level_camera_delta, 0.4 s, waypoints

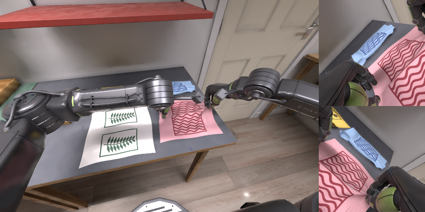R 210 380 381, -3 100 7, -34 -7 94, 0, tips 15 42 123, 18 57 126, 5 54 126, -13 48 122, -28 50 109. L 18 384 344, 0 100 4, -3 4 -100, 20, tips 14 -29 124, 22 -65 126, 3 -62 125, -13 -63 121, -28 -64 109. Base. Head -12 45. Camera 426, 0 71 71, 100 0 0

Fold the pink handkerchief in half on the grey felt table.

R500500500t504527487i502481492m500492496r500501500l500501500 L506506502496502500531t501516500i500483499m500481500r500482500l500482500 B500500500 E501500
